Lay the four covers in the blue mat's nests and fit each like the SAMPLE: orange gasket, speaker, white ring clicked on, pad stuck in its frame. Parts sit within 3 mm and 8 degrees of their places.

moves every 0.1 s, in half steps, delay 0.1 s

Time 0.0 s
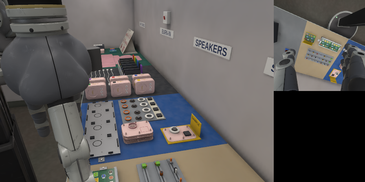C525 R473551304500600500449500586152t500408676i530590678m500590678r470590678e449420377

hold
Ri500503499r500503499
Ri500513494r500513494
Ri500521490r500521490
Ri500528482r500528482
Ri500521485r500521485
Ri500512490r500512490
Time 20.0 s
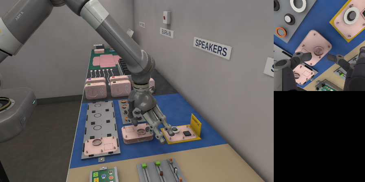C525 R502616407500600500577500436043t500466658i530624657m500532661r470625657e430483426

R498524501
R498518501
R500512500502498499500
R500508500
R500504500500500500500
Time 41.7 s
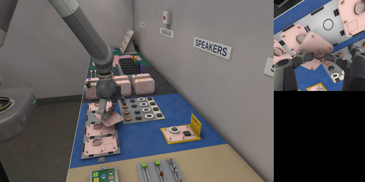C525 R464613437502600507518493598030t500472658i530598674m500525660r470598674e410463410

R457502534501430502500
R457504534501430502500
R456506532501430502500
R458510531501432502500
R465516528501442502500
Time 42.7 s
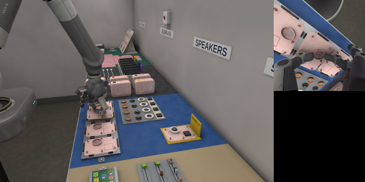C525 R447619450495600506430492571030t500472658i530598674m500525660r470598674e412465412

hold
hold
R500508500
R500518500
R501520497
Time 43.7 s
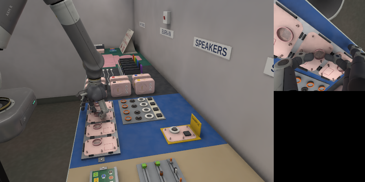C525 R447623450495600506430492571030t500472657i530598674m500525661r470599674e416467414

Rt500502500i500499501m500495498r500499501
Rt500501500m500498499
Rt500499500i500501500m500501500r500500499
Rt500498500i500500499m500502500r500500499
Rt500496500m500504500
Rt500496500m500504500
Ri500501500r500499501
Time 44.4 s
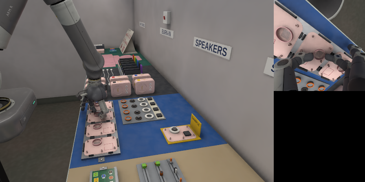C525 R446623450494600506430491571035t500470658i530598674m500528661r470599673e416467414

Rt500499500r500498502
hold
Rr500499501
R500498500
R502486504498498501500
R507474510497494499500
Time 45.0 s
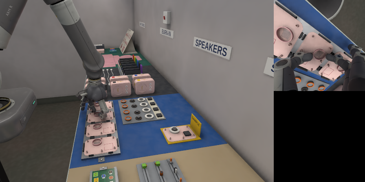C525 R446623450494600506430491571038t500468657i530599674m500530661r470599674e416467414

R525470530499478498500i500509495m500501500r500509495
R542474553499460498500i500517490r500516490
R556484568496448497500i500520488r500519488
R561494576496444497500i500516489m500500499r500517488
R563498580498442496500i500510492
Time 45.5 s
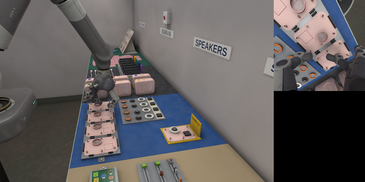C525 R457616463494600502411494544039t500468657i530617664m500531661r470615665e417469416

R564500577500442496500i500505495r500507494
R564500577502442495500i500505496
R560504575503444496500i500503497e537546535
R547512559501456497500e529544532
R531518540501470497500i500505496
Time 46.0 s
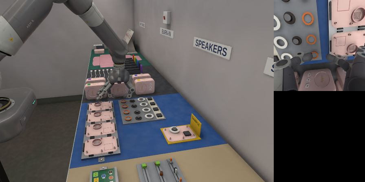C525 R475617485497600499401496488039t500468657i530619662m500530660r470624657e431484427

R515512519503484496500i500505496r500501500
hold
R499500498i500504496
Ri500502498
R500502500t500502500i500501499m500497500
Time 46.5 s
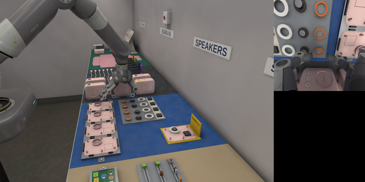C525 R477619488498600500402498480039t500468657i530624657m500530660r470625657e432486428

R500510500t500503500i500499501m500495499r500498501
R500520500t500502500i500500499m500498500r500499500
R500522500t500504499i500498502m500494498r500498502
R500518500t500499500i500501499m500500501r500502499
R500512500t500500501m500501501
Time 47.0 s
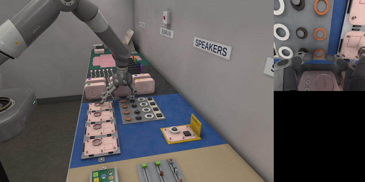C525 R477623488498600500402498481031t500471657i530624657m500525659r470624658e433488429

R502508499t500499501
hold
hold
hold
hold
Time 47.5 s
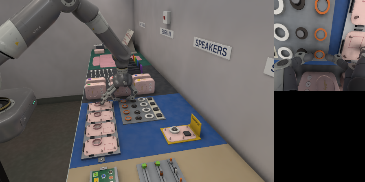C525 R477624488499600500402499481033t500471658i530625657m500527660r470624658e434489430

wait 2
Rt500506500m500495500
hold
Rm500495500
R497504499m500495500
Rt500499500i500499501m500498499
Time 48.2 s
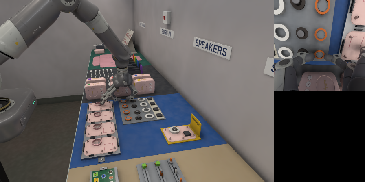C525 R478624488499600500402499481026t500475658i530625657m500524661r470624658e434489429

Ri500495504m500497498r500498502
R497500499i500493506r500496503
R499492498t500501499i500493506m500497499r500496504
R496482497t500502499i500494505r500497503
R489474497i500495504r500495504
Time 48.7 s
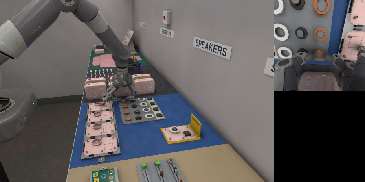C525 R477623488499600500402499481026t500473658i530619662m500522660r470620661e433488429

R468472492i500496503r500497502
R439478483498502501500r500499501
R420484477498504501500
R411492473
R408498472500502500500
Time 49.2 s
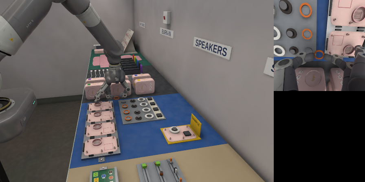C525 R465617484498600500402498482025t500473658i530614666m500522660r470615665e426480426

R406500473500504500500
R420506477e461474498
R443514483e474488507
R468516490
R486508496
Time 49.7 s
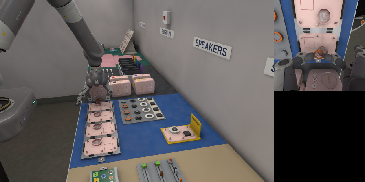C525 R443619478499600500401499484025t500473658i530614666m500522660r470618663e415472424

hold
hold
hold
R502508499
R500516500501500497500
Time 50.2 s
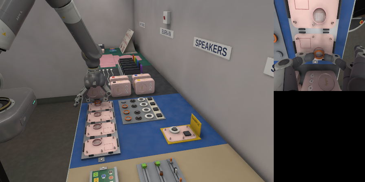C525 R441620477498600500401498484025t500473658i530614666m500522660r470618663e415472425

R500514500
R500508500
hold
hold
hold
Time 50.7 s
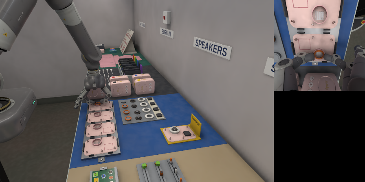C525 R441622477499600500401499484025t500473658i530614666m500522660r470618663e415473426

Rm500498500
Rt500501500m500499500
Rt500499500m500501500
Rt500497500m500502500
Rt500496500m500504500
Rt500496500
Rm500504500
hold
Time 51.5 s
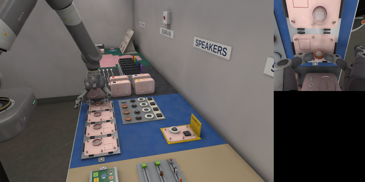C525 R441622477499600500401499484031t500471658i530614666m500525660r470618663e415473426

R500498500t500500501i500504497r500503498
R500486500t500501500i500507494r500505496
R500468500500502500500t500501500i500509493r500506495
R502442499500504500500i500507494
R508424498500510500500i500505496r500503497
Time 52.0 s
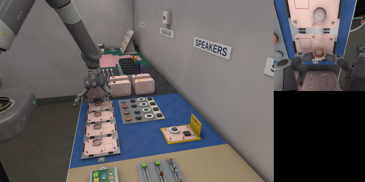C525 R441619477500600500401500485034t500470658i530619661m500527660r470621660e414471424

R521418498500526500500
R536426495498546501500r500502498
R549446494498560501500r500504496
R555468493500568500500
R556482495500572500500
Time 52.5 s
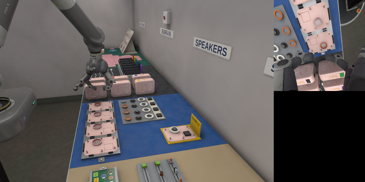C525 R449599476500600500402500518034t500470658i530625657m500528660r470622660e407464416

R555490493500572500500
R557496492500570500500
R557502492500570500500e511514521
R557506492499572498500
R555512493499570498500
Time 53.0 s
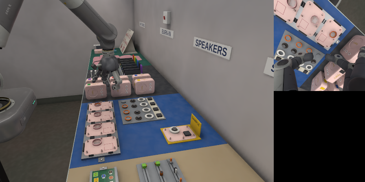C525 R465597474499600501436499577034t500470658i530625657m500527660r470622660e410467419

R555522493499570498500
R554538494500566500500
R541562496500552500500
R528580494499534498500
R514576497499516498500
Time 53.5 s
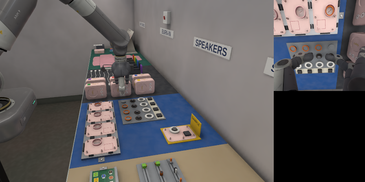C525 R479606473499600500494500600034t500470658i530625657m500528660r470622659e418475427

R504560498502504499500
R497532499
hold
hold
hold
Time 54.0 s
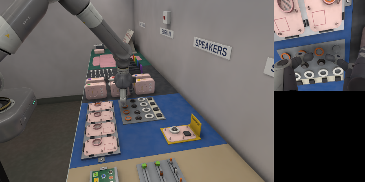C525 R481619472500600500502500600034t500470658i530625657m500527660r470622660e423481431

R500512500
R500522500
R500522500
R499516498
R499512498
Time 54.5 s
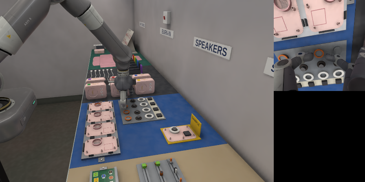C525 R481623472500600500502500600034t500470658i530625657m500527660r470622660e425483432

R500508500
hold
hold
hold
Rt500505500m500495500r500503497
hold
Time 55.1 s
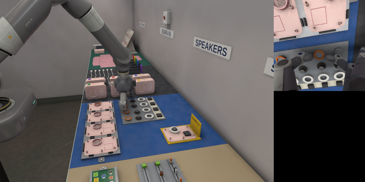C525 R480624472500600500502500600034t500470658i530625657m500527660r470622660e425484433

hold
Rt500503500m500495500
Rt500498500m500499500
Rt500499499i500498501m500498499r500502498
R499498498i500496503r500499500
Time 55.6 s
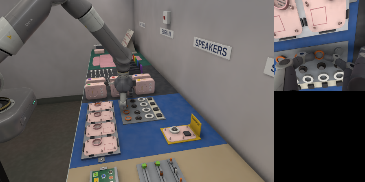C525 R480624472500600500502500600025t500474658i530625657m500523660r470621660e425484433

R499490498t500501499i500495504m500497499r500499501
R495480496500506500500i500494505r500499500
R485472490500514500500i500494505r500501499
R465474478500530500500t500502500i500494505e461470496
R444480462500550500500r500496503
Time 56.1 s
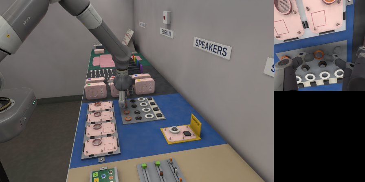C525 R478620471500600500510500600025t500473657i530617664m500521660r470618663e420479431

R427486453498564501500
R421492449498570501500
R420498447500572500500
R420500447500572500500
R430506453498562501500
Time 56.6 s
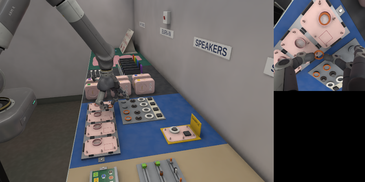C525 R460617459500600501562499578025t500474658i530614666m500522660r470614665e407470428

R447514465498548501500
R468514478498530501500
R486506491
hold
hold
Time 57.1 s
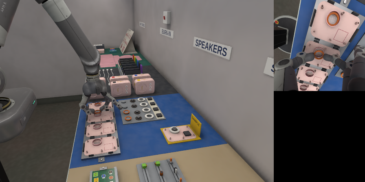C525 R447620450501600500587500549025t500474658i530614666m500522660r470614666e400467427

hold
hold
R500510500
R497518499499500503500
R497516499
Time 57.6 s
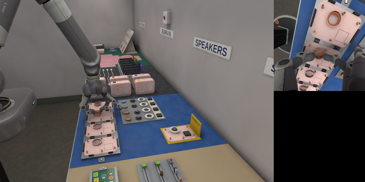C525 R447621450500600500587500549025t500474658i530614666m500522660r470614666e401467427

R500510500
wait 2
Rt500501500m500499500
Rt500501500m500500501
Rt500498500m500502500
Rt500497500m500503500
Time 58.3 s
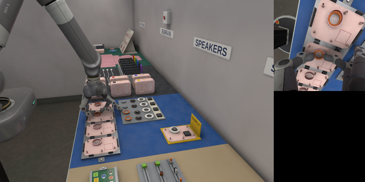C525 R447623450499600500587501549025t500473658i530614666m500522659r470614666e402468429

Rt500496500m500504500
Rm500504501
Rt500496501m500504501
Rt500496501m500504501
hold
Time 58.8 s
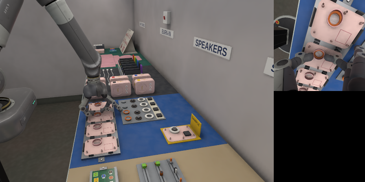C525 R447623450499600500587501549032t500470657i530614666m500526659r470614666e403468429

Rm500501500
R500494500500502500500t500499501i500502499r500502499
R503478501500504500500t500501500i500506495r500506495
R514468501500518500500t500502500i500508493m500500501r500508494
R529472503500538500500t500502500i500508493
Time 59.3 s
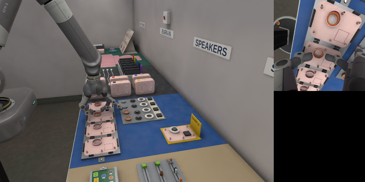C525 R448619450499600500590501543035t500469658i530618663m500527660r470617664e400467427

R542482507500552500500i500506495r500508493e491508518
R549488508499562498500t500501500i500504497r500505496
R552492509499568498500r500504496
R552496509500568500500
R552500509500568500500
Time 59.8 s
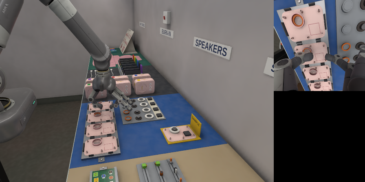C525 R460616452499600500600501491034t500470658i530625657m500527660r470623658e400470432

R552500509501568497500
R552500509501568497500
R554500508499568498500
R554502508500566500500
R550504509500566500500
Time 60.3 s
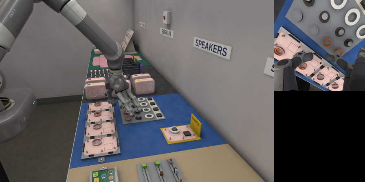C525 R476616455499600500568501427034t500470658i530625657m500527660r470624657e404480444

R544510506499558498500
R532518505501542497500
R520516503501524497500
R509508500
R500502500500502500500e497504506
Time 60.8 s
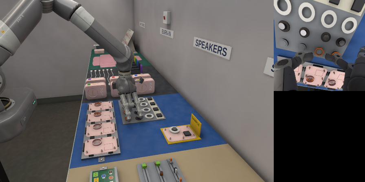C525 R484619456500600500539500408034t500470658i530624657m500527660r470624657e407487450

Re496502505
hold
hold
R499510498
R499522498
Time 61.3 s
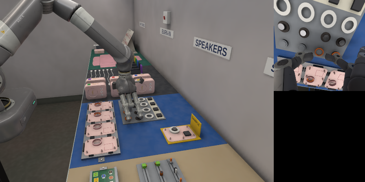C525 R484619456500600500539500408034t500470658i530624657m500527660r470624657e407488451

R499522498
R499518498
R498512501
R498508501
hold
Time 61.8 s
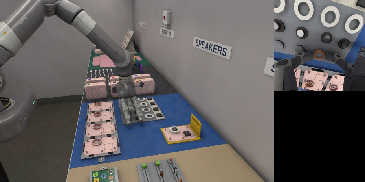C525 R483624456500600500539500408034t500470658i530624657m500527660r470624657e409491452

hold
hold
Rt500505500m500495500
hold
Rt500505500m500495500
Rt500504500m500495500
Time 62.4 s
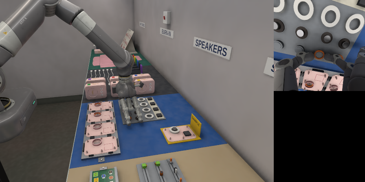C525 R483625456500600500539500408027t500473658i530624657m500523660r470624657e409491452

Rt500498499m500499499
Rt500499499i500498502m500497498r500497503
R500498500i500496503r500494505
R500490500t500502499i500495504m500497499r500493506
R494480494500494500500i500496503r500493506
